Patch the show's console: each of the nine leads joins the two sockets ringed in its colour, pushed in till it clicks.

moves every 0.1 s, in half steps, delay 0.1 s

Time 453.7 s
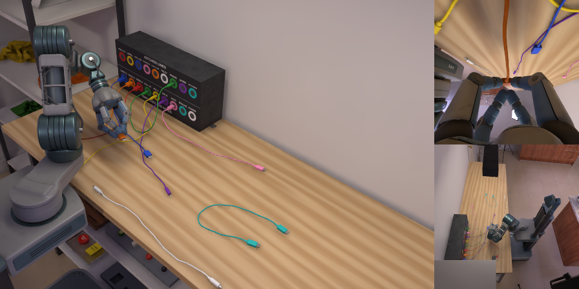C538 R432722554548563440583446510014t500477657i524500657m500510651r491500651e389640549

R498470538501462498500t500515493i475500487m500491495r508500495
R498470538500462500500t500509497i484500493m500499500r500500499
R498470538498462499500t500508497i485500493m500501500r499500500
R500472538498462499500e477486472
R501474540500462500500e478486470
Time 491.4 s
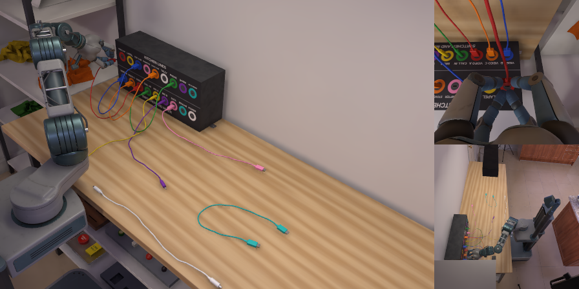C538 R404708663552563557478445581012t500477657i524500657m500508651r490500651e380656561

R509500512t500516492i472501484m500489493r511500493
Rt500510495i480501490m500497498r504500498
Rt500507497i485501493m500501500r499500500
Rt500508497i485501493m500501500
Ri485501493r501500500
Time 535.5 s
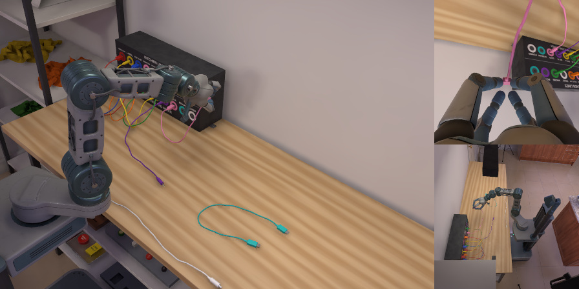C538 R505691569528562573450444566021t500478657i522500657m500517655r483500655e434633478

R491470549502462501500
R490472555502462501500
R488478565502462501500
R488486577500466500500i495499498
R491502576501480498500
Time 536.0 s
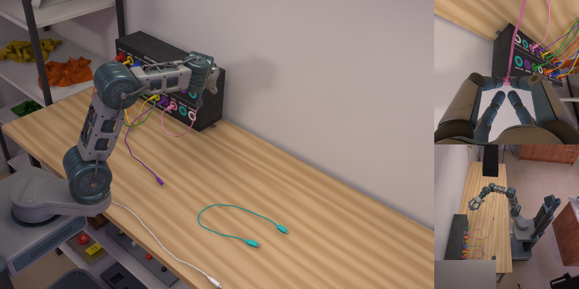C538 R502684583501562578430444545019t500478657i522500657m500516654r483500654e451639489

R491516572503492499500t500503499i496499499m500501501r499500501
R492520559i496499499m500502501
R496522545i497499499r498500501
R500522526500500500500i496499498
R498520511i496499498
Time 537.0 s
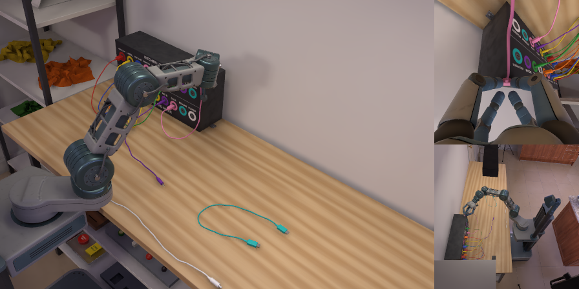C538 R500690602493561579426444537021t500478657i523500657m500518655r481500655e458645503

R502510497511500502500i496499498
R501510498503500502500i495499498r501500500
R501510503488500500500t500503499i495499498m500499499r502500499
R501510503491500499500i495499498
R501510498503500502500i495499498
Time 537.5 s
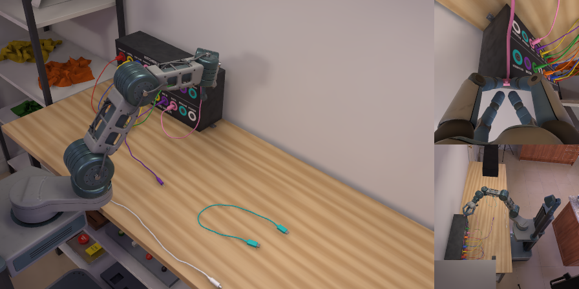C538 R499691602494563577426446539020t500478657i522500656m500518655r482500655e458645504

R501510498506500501500i495499498
hold
hold
R502506501
R502506501496500502500
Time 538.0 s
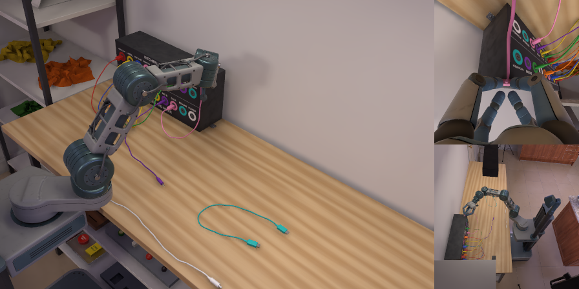C538 R499691602494561579426445538019t500478657i522500656m500517654r483500655e458645503

R502504501495500501500
R502502501496500500500
Ri495499498
Ri494499498
Ri494499498
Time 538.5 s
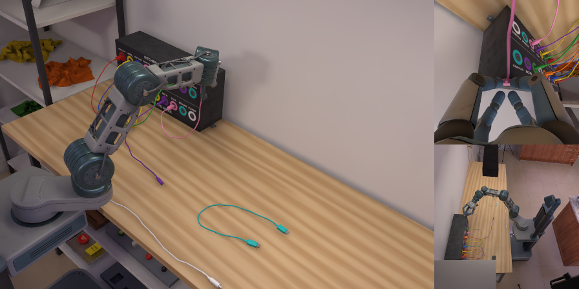C538 R500691602494563577426446539020t500478657i522500657m500517654r483500655e458645504

Ri494499498
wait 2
R503506499506500501500
R501508498511500502500
R501510498502500501500
R502512501491500499500
R502512501497500501500i495499498
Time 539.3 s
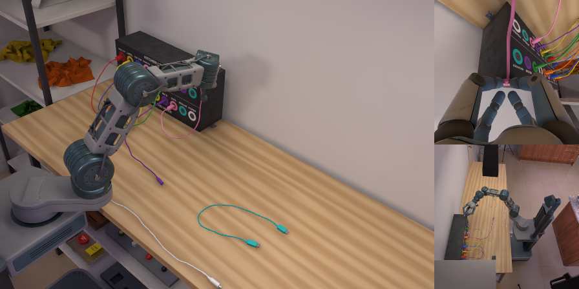C538 R500691602494561579426444537019t500478657i522500656m500517654r483500655e458645502

R503514499511502502500i495499498
R503514499506502501500i495499498
R502512501495500501500i495499498
Ri495499498
Ri495499498
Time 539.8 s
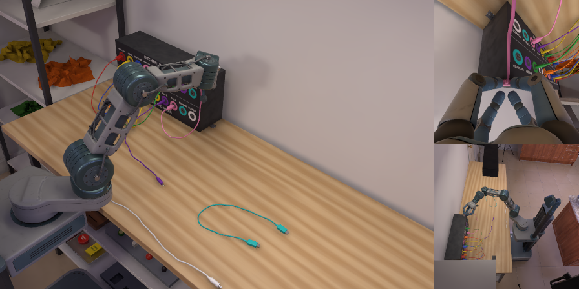C538 R500691602494560580426444537019t500478657i522500656m500517654r483500655e458645502

Ri495499498
Ri495499498
Ri495499499
R502508501497500501500i495499499
R502506501495500501500i495499498
R501504503493500500500i495499498
R502504501493500500500i495499498
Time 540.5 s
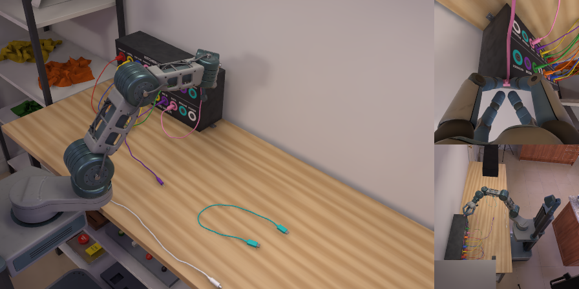C538 R500691602494562578426445538019t500478657i522500657m500517654r483500655e458645503

R502504501i495499498
R502504501i495499498
Ri494499498
Ri494499498
Ri494499498
Ri494499498
Ri494499498
R501502498503502499500i494499498
R499500497504502500500i494499498
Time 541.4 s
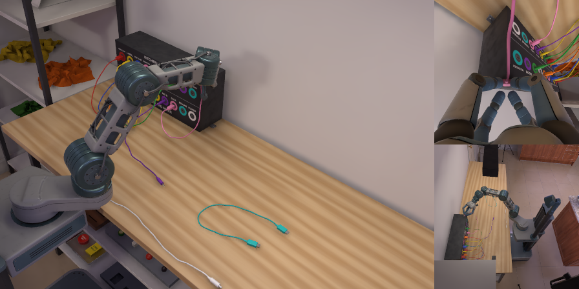C538 R500691602494564577426445539020t500478657i522500657m500517654r483500655e459646504

R499504497506500501500i494499498
R499508497i494499497
R500510500496500500500i494499497
R499512502489500498500i495499498
R500512500497500501500i495499498
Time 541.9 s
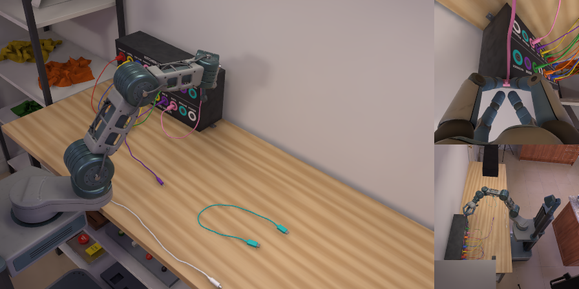C538 R500691602494562579426444538020t500478657i521500656m500517654r483500655e458645503

R499514497508500502500i495499498
Ri495499498
R500512500495500501500i496499499
Ri496498499
Ri496498499
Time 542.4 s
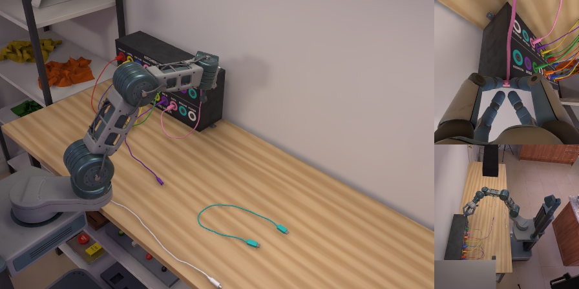C538 R500691602494561579426444537019t500478657i521500656m500517654r483500655e458645502

Ri495498498
Ri495498498
Ri495498498
R502510501497500501500i496498498
R502508501495500501500i496498498
R502504501495500501500i495498498
R502502501495500501500i495498499
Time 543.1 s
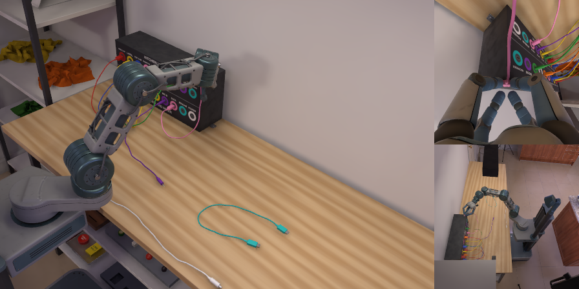C538 R500691602494563578426445539019t500478657i522500656m500517654r483500655e458645503

Ri495498499
Ri495498498
Ri494498498
Ri494498498
Ri495498498
Ri495498498
Rt500506498i491498496m500497499r503500499
R501500498t500512495i482498491m500488494r512500494
R501496498t500518490i472498484m500479487r522500487
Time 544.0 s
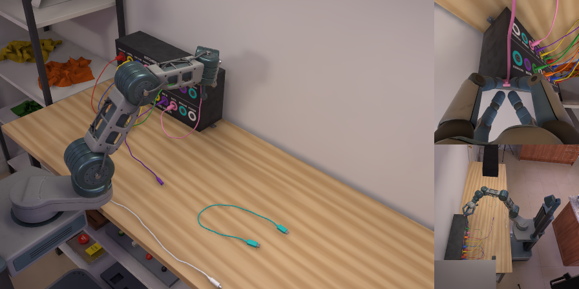C538 R500691602494564576426446540020t500478657i522500657m500517654r483500655e458645504

R502492497t500517491i474498485m500484490r516500490
R499488495500502500500t500510495i483498492m500496498r504500498
R490486482500508500500t500507497i488498494m500500501r499500500
R478486468500514500500i487498494
R465490450500522500500i487498494r501500500e429456436
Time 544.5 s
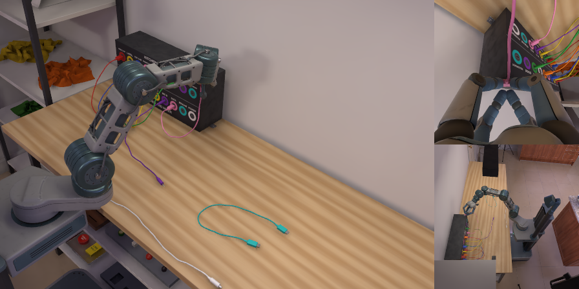C538 R499689600496565576427446542012t500479656i521500657m500510652r489500652e456644502

R451496446498528499500t500509496i485498493m500497498r504500498e409456426
R431506463498532499500t500511495i482498491m500494496r507500496
R413516489498532499500t500513494i479498489m500491495r509500495
R402526518497530501500t500515493i476498487m500489493r511500493
R401528536497526501500t500517492i474498485m500487492r513500492
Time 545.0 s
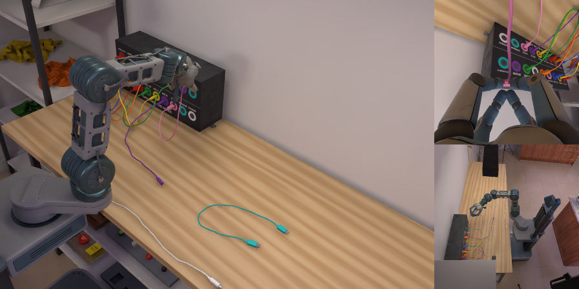C538 R484689591515564575440446558012t500479656i521500657m500510651r489500652e433633486

R404530546498522499500t500518490i471499483m500485490r516500490
R403530551498522499500i471499482
R404530556497522501500i471499482
R408530563497522501500t500517491i471499483
R413530569500522500500t500515492i474499485m500488492r512500492
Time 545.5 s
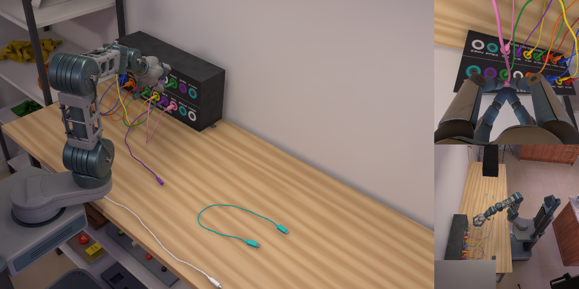C538 R462696601529565570452446569010t500480656i521500656m500509651r490500651e422632491

R417530574500524500500t500517491i471499482m500486490r515500490
R420528578500524500500t500515492i474499485m500488492r512500492
R424530578498522499500t500516492i473499484m500487492r514500492
R436528578498520499500t500517491i471499482m500486490r515500490
R451524576500518500500i471499482
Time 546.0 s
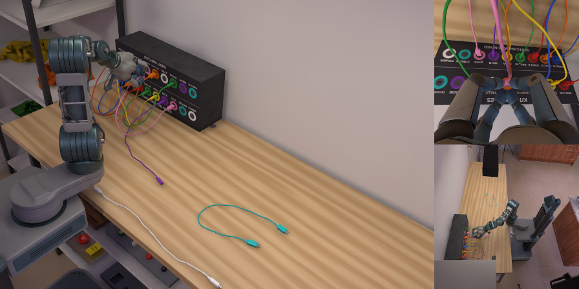C538 R438705623543566562469447579010t500480656i521500656m500509651r490500651e411634519

R480516567501512498500i471499482
R507508558501506498500i471499482
R522502541i471499482
R521500527502500501500i471499482
R513498513t500515493i474499485m500489493r512500493
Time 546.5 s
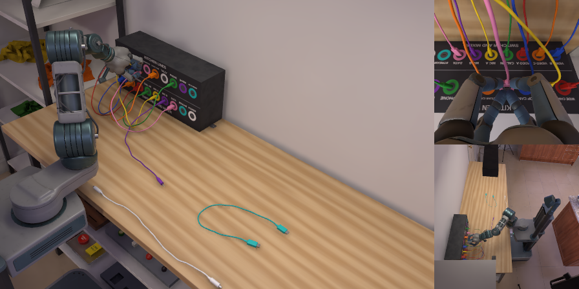C538 R434709639550566557477447582010t500480656i521500656m500509651r491500651e402639539

Rt500509496i483499491m500497498r504500498
Rt500506498i487499494m500501501r499500500
Ri487499494
Ri487499494
Ri487499494r502500499
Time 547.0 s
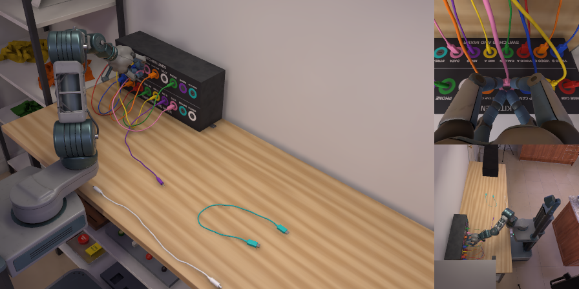C538 R436709641550566557477446581013t500478657i521500657m500511652r488500652e403640540

Rt500508496i487499494m500498499
Ri487499494
Ri487499494
Rt500508497i487499494
Rt500509496i484499492m500496498r505500498
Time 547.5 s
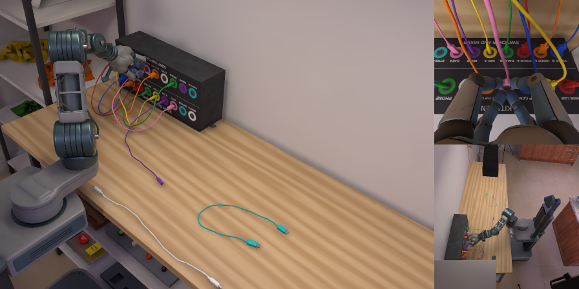C538 R436709641549566557477446581013t500479657i521500657m500511652r488500652e403640540

R502500504t500513494i479499489m500491495r509500495
R505502508499500497500i479499488m500491494r510500494
R506502509i479499489
R505500508499498497500i479499489
R505498508i479498489
